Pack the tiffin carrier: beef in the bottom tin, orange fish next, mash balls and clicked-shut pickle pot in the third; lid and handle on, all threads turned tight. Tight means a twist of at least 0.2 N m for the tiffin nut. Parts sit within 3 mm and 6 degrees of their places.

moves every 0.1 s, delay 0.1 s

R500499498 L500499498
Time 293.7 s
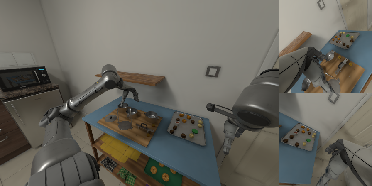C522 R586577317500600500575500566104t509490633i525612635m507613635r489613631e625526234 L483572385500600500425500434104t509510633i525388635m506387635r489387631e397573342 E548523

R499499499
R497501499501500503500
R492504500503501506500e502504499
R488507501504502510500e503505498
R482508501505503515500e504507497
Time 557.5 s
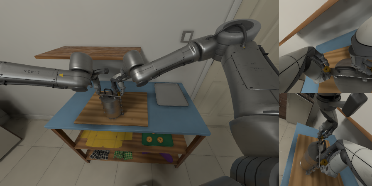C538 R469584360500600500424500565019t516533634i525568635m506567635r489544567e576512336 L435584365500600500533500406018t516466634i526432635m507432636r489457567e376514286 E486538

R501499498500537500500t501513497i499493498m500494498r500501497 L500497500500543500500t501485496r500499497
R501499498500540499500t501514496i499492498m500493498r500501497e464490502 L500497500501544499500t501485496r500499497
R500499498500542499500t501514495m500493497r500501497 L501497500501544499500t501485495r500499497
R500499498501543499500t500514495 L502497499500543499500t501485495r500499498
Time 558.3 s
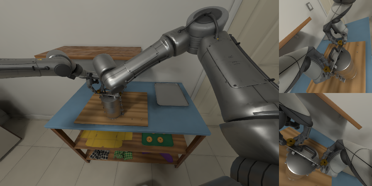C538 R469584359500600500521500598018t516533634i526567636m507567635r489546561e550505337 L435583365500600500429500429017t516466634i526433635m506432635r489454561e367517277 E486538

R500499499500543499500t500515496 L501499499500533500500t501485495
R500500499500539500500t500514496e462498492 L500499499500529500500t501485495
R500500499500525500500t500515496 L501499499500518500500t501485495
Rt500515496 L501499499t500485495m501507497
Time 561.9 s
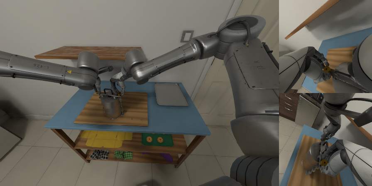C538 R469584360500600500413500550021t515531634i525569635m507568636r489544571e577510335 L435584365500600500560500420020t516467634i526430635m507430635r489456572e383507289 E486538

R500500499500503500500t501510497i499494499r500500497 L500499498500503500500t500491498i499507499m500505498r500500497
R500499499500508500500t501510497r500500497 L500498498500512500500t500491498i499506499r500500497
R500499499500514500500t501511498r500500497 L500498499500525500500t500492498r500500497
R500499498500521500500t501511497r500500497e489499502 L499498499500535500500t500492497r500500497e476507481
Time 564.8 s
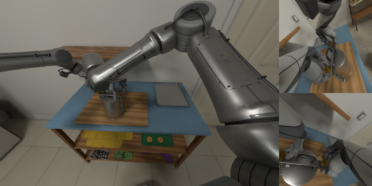C538 R469583359501600500555500583023t515532634i526570636m506572636r489546560e539503334 L436583364500600499410499457023t515468634i526430636m507429636r489454560e370520281 E486538

R502499500500459501500 L503498500501460500500
R502499501500460501500 L501498501500460500500i500499500r500501504
R502499501500460501500e542510503 L500499501501460500500r500503507e502498501
R501499501499459501500i499502500r500498505 L499499501501459500500r500502508e497514507
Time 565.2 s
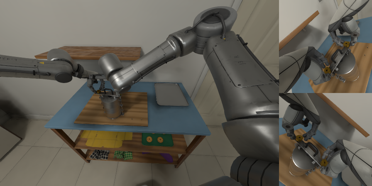C538 R469583359501600500489500599025t515531634i526571635m506572635r489546560e555505337 L436582365500600498453498412026t515470634i526428636m507428636r489455562e372506276 E486538

R500499501499455501500t500499500m501500500 L499500499501453500500t500501501r500501506
R501499501500452501500r500499506 L500500498501447500500
R503501501500456501500r500499506e530510498 L502502498501445501500r500500502e530494529
R503502500500464502500 L503502498500449501500
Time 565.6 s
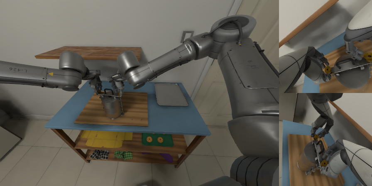C538 R469583360501600500432501573027t515530634i525573635m507572635r489545566e572510337 L435583365501600500521499402027t515471635i526428636m507428636r489456570e374509280 E486538

R501501499499478502500 L502502498500466501500r500500501
R500500500499491501500 L501500498500486501500
Rr500500501 L499500498500497501500r500500501
hold
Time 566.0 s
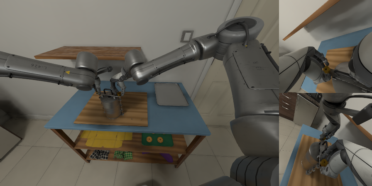C538 R469584359500600500415500552027t515530634i525573635m507572635r489544570e576510336 L435584365501600500557500418027t515471635i526428636m507428636r489456571e383506288 E486538

L500499499
Ri501501501
hold
hold
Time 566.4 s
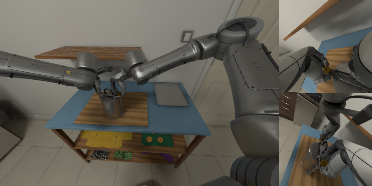C538 R469584360500600500415500552026t515530634i525572635m507572635r489544570e577511336 L435584365500600500557500418027t515471635i526428636m507428636r489456571e383506289 E486538

R499499498
hold
hold
R500500498
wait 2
R500499499t500501501i500496500m500497500r500500501 Lt501495500i500505500m500504500
R500498499t500503501i500494500m500495500 L500498499t501493500i500507500m500506500
L500499499i500507500
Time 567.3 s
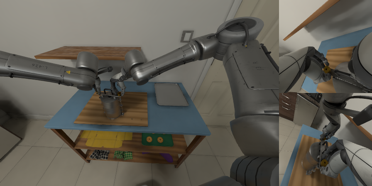C538 R469584359500600500415500552025t515530634i526571636m507572635r489544571e577511336 L435584365500600500557500418025t515470635i526429636m507428636r489456571e383506289 E486538

R501499498i500494500m500495500 Lt500497499i499503499m500502499
R501500498501501500500t500500499i500498499m500498500 Lt501490497i498505498m500504498r500500498
Rt501507498i499496499m500498499r500500499 L500500498500501500500t502484495i498508497m499506497r500500497
R501500498500502500500t501514496i499494497m500495497r500500497 L500499498500502500500t502483494i499509497m499507497r500500497
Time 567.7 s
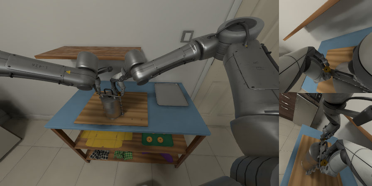C538 R469584359500600500415500553020t515531634i526566636m507568636r489544571e577511336 L435584365500600500557500418019t516467635i526432636m507431636r489456570e383506288 E486538

R501499499500504500500t502518495i498491497m500493496 L500499498500505500500t502483495i499510497m499508497r500500497
R500498499500510500500t501516496r500500497 L500498499500517500500t501484495m500508497r500500497e489503492
R500498499500517500500t501515496m499492497r500500497 L500498499500530500500t501484495r500500497
R500498499500525499500t501515495r500500497e485497502 L499498499500538500500t501484495r500500497
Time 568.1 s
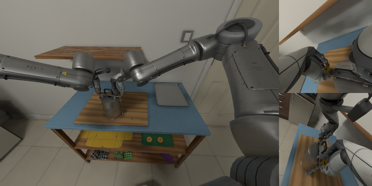C538 R469584359500600500419500558018t516533634i526566635m507568635r489544568e576511336 L435584365500600500548500412017t516466634i526433636m506432635r489456567e381507287 E486538

R500498499500531499500t501515495r500500497 L499497500500541500500t501484495r500499497
R500499498500537500500t501515495r500501497 L500497500501543499500t501484495r500499497e481505481
R500499498501540500500t501515496r500501497 L500496501501544499500t501484495r500499497
R501499498501541500500t501515496r500501497e459489500 L502496500501543499500t501484495
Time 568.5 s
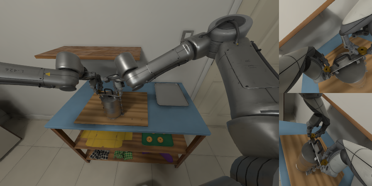C538 R469584359500600500457500590017t516533634i526566636m506568635r489544564e569509337 L435584365500600499485499401017t516466634i527433636m506432635r489455563e372509279 E486538

R501499498500542499500t501515496 L503497499501542499500t501484495r500499498
R501498497500543499500t501515496r500501498 L502497498500540500500t501484495
R500499497500543499500t501515495 L502498497500539500500t501484495r500498499
R500499498500542499500t501515495r500501499e455495495 L501498497500537500500t501484495
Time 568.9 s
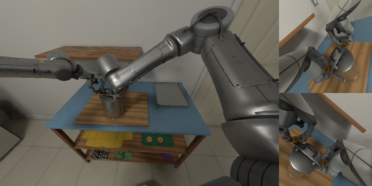C538 R469584359499600500516500599018t516533634i526566636m506567635r489545561e553505337 L436584365499600499433499426017t516466634i526433636m506432635r489454560e370509276 E486538

R499499498500543499500t500515495r500501499 L500499498500535499500t501484495
R499499499500543499500t500515496 L500499499500533500500t501484495
R500499499500540500500t500515496e463501493 L500499499500530500500t500484495
R501499499500526500500t500515496 L501499499500520500500t500484495
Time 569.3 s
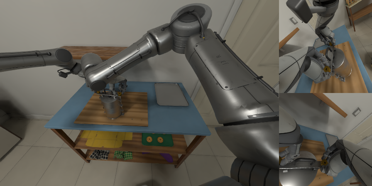C538 R469584359500600500569500572017t516533634i526566636m506567635r489547560e537504334 L435584365500600500406500466017t516466634i526433636m506432635r489453560e370520282 E486538

R501499499500511500500t500515495e487498496 Lt500484495
Rt500515495 Lt500484495
Rt500515495 Lt500484495
Rt500512497i499493498m500494498 Lt500487496i498507498m500506498
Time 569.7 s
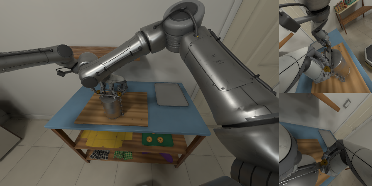C538 R469584359500600501580499560017t516533634i526566636m506567635r489547560e531503332 L435584365500600500403500478017t516466634i526433636m506432635r489453560e371524285 E486538

Rt500505499i500497499m500498499 L501498499500501500500t500495499i499503499m500502499
R501498499t500499500i500501500m500501500 Lt500501500i500499500m500499500
R501497498500496500500 L501497499500498500500
R501497497500489500500t500499500i499501500m500501500 L502497498500494501500t500501500i500499500m500499500
R501498497500473500500t500499500 L503497497500483501500m500499500
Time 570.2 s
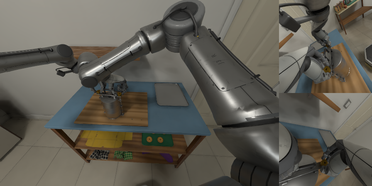C538 R469584359500600500579499561021t515531634i526568636m506569635r489547560e531502332 L435584365501600500403500477021t516468634i526431636m506430636r489453560e371524285 E486538

R502498497499457500500t500497500i500502500m500502500 L504497497500470501500t500502500i500498500m500498500e496476484
R503498497500452500500t500498500m500502499 L504496498501462500500t500503500i500497500m500497500e500466482
R503498498500456501500i500501499m500502499 L504497499501461500500e508461486
R503500500500460501500m500501500 L503498500501461500500i500498500m500499500r500502504e513462491
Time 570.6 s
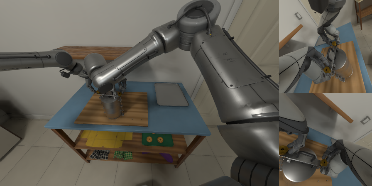C538 R469583358501600500546500589025t515530634i526570636m506571635r489547560e543502334 L436583364499600499414499450024t515469634i526430636m506429636r489453560e370515279 E486538

R502500501499461501500m500499500 L501499501500461500500m500501500r500501505e510477496
R502500501500461501500 L500499501500462500500i499500500r500501506e499502501
R501500501500461501500i500499500m500499500 L499499502501461500500r500501506e493521507
R500499502499456501500i500501500r500499502 L499500500501454500500r500501505
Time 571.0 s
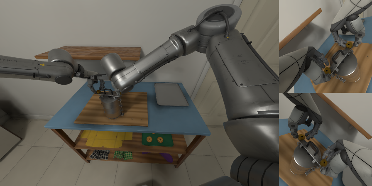C538 R469583359501600500482500598026t515529634i526571635m506571635r489547560e559505336 L435583365499600498459498409027t515471634i526427636m506428636r489454565e372505276 E486538

R501499502499452500500r500499505e538511498 L500501497501447500500r500502504
R503500501500455501500m500501500r500499507 L503501497501444500500
R503502499500462502500r500499506 L503502497501447501500
R501502499499477502500r500498505 L502502498500465501500r500500501
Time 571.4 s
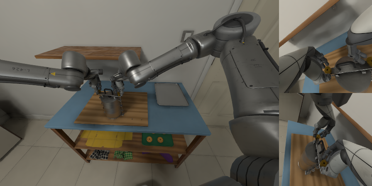C538 R469583359502600500432501573026t515529634i526572635m506571635r489545563e574508336 L435583365501600499520499402027t515471634i525428636m506428636r489456570e377508283 E486538

R500501500r500498504
Rr500499503 L499500498499497501500
L499499498
hold
